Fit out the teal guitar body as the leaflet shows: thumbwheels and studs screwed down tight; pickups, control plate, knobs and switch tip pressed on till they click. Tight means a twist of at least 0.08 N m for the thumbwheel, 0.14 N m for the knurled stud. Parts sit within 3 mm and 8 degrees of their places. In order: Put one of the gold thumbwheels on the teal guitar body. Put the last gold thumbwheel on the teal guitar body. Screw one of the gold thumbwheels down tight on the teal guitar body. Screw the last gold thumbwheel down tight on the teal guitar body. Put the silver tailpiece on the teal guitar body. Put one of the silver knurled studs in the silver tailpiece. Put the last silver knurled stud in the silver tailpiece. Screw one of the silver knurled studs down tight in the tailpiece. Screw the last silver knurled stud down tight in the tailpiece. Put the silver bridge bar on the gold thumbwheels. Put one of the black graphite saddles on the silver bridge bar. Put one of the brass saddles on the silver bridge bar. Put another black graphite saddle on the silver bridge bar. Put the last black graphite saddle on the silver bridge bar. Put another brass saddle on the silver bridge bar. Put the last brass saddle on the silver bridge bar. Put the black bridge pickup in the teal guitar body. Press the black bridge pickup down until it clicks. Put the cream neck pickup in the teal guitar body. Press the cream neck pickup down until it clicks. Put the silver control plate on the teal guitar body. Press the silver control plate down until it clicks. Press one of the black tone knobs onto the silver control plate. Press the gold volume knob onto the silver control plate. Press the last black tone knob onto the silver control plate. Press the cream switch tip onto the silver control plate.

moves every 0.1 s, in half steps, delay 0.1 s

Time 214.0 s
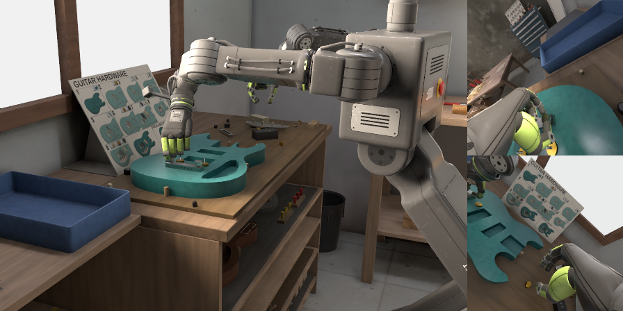C517 R522578658500600498404501528027t515526624i524568625m506568625r490540566l479539560e614536685 L457604584500600501527499596005t518468606i518439607m506457569r490460561l479460555e484532539

L497498496500608500500m500500497r500500497l500500498
L497500496500614500500e488470426
L497500496500616500500m500500497r500499497l500500498e491470418
L496500497500616500500
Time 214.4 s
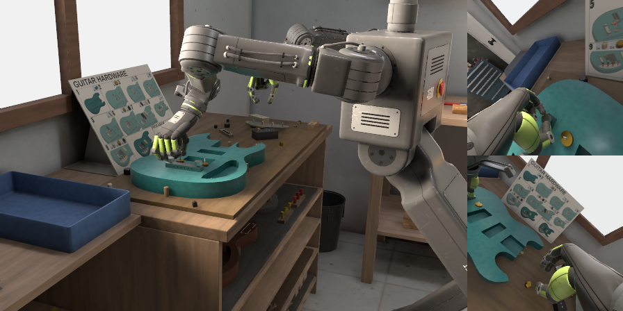C517 R522578658500600498404500528027t515526624i524568625m506568625r490540566l479539560e614537685 L456603583500600500590500544005t518468607i518440608m506457566r490460558l479460553e481525524

L496500497500616498500e499484403
L498500498500616498500i502508496m500499498r499499499l500499499e502508391
L498500498502614500500
L500500498502600500500
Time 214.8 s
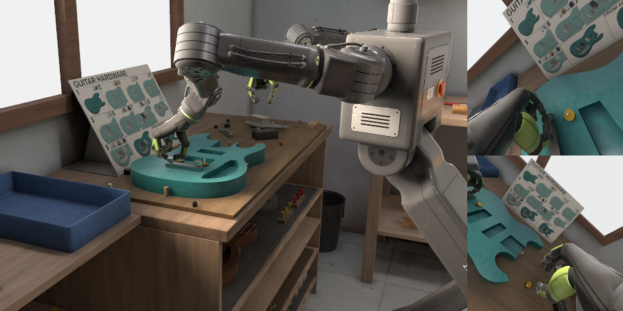C517 R522578658500600499404501528027t515526624i524568625m506568625r490540566l479539560e614536685 L456603584500600500592500460005t518468607i519439608m506456563r490459557l478459552e482525503

L500500498502586500500m500499499r500498499l500499499e510496453
L502500498500576498500
L502500498500566498500
L502500498502554500500
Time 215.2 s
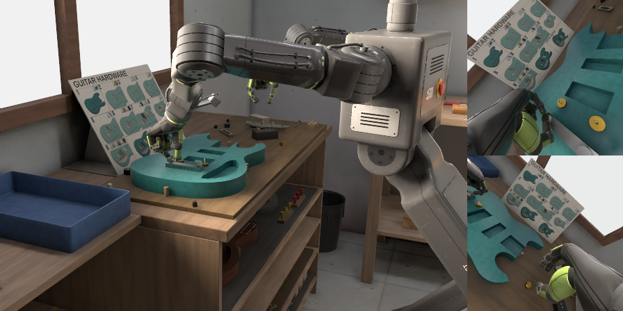C517 R522578658500600499404501528027t515526624i524568625m506568625r490540566l479539560e614536685 L456603584500600500554500416005t517468606i519439608m506455562r490457556l478458551e483523496

L500500498502548500500e499514496
Re496506499 L500500500500546500500e497538490
L500500500500548498500e498560486
L502500500500556498500e495576493
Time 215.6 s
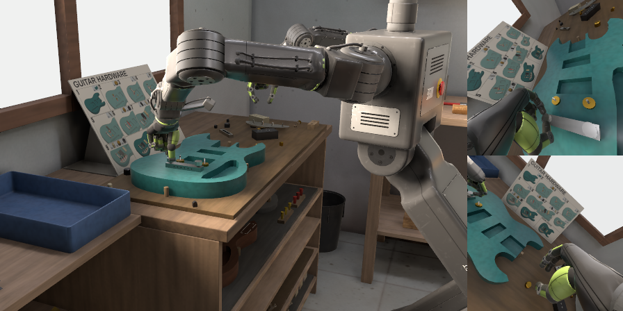C517 R522578658500600499404501528027t515526624i524568625m506568625r490540566l479539560e614537685 L456603584499600501521501402005t517468606i519439608m506455562r490457556l478458551e483529494

L502500500500564498500e497578506
L502500500500568498500e495572526
L504502501500580500500e494568546
L504502501500598500500
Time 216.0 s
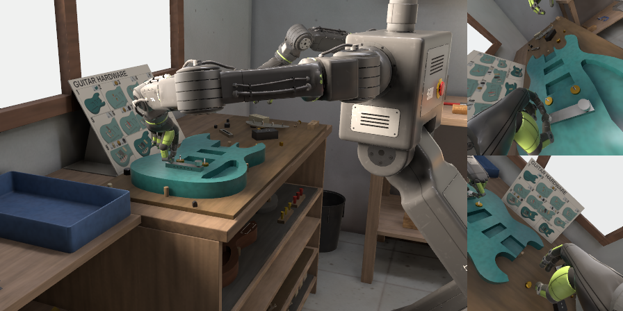C517 R522578658500600499404501528027t515526624i524568625m506568625r490540566l479539560e614537685 L456603585499600501469500405005t518468606i519439608m506455562r490457556l478458551e482544498

L504502499500610498500
L504502499500614498500
L506502499500608500500t501494497i501510494e501492631
L506502497498596500500
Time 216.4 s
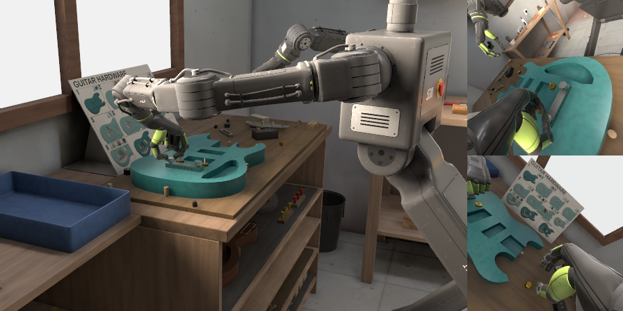C517 R522578658500600499404501528027t515526624i524568625m506568625r490540566l479539560e614537685 L456603585500600502410501457005t517468606i519439608m506455562r490457556l478458551e481547522

L504500497498568500500
L504500497498532500500
hold
hold
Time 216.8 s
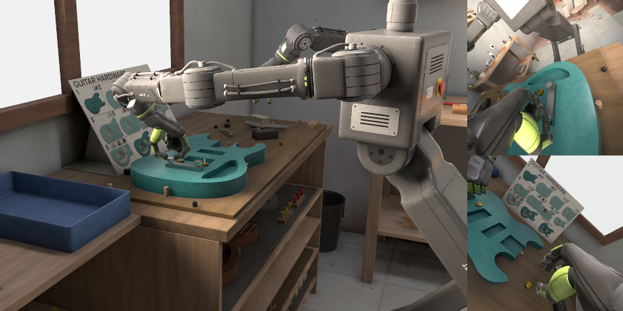C517 R522578658500600499404501528027t515526624i524568625m506568625r490540566l479539560e614537685 L456603585500600502401500487006t518468606i518439608m506455562r490457556l478458551e483546533

hold
L503500496498496500500t501497499i501505498
L503502496498490500500t501500500i500501500
L503502496500464500500t500503501i500498500
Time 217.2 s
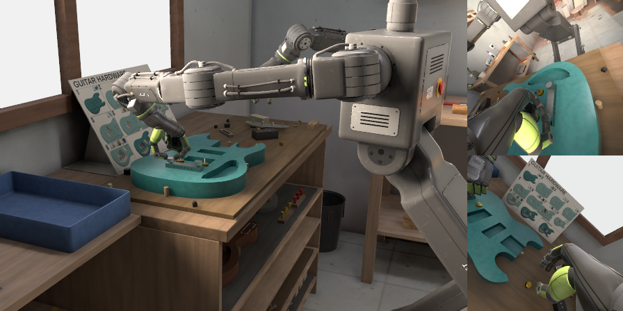C517 R522578658500600499404501528027t515526624i524568625m506568625r490540566l479539560e614537685 L456603585500600502401501484006t518468606i518439608m506455562r490457556l478458551e483546533

L500502498500434500500t500504500i499496500e488502424
L501502496498406500500
L499500496500388500500
L499496496502386500500i500499500m500501504r500501502l500501501e506492378
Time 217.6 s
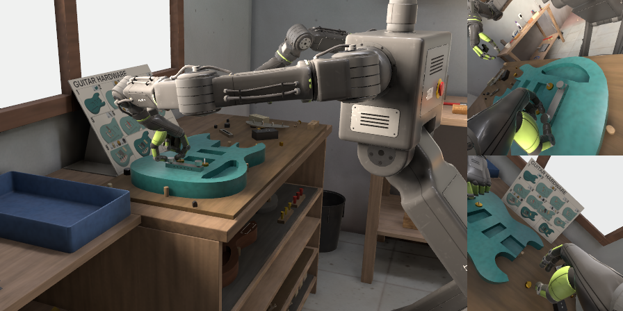C517 R522578658500600499404501528027t515526624i524568625m506568625r490540566l479539560e614537685 L456604585500600501429500429012t518472606i517435608m506455562r490457556l478458551e481547511

L500494498502390500500m500501506r500502506l501502505
L500494500502402500500r500501505l500501503e512468423
L500496500502416500500m500500506r500501503l501502505
L500496498502426500500m500500506r500502503l500501504
